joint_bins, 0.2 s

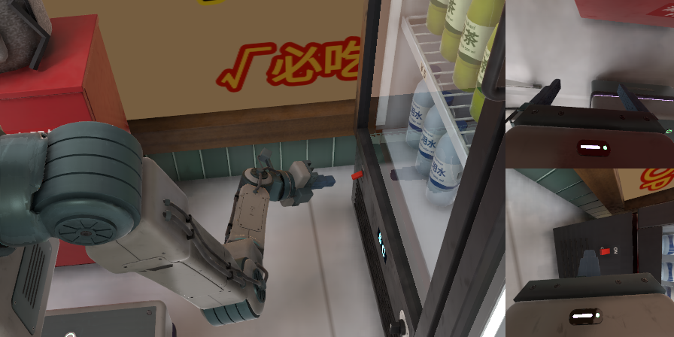R joints 10 17 61 -56 -56 14, 567 -590 201, 35 -85 -40, 1 -42 91, 0. L joints -9 0 125 0 -115 0, 359 240 312, 0 0 -100, 0 -100 0, 110. Torso joints 293. Camera -346 -412 1232, 69 0 -73, -7 -100 -6

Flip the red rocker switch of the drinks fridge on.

131 132 118 128 134 134 0 128 128 128 128 128 128 255 128
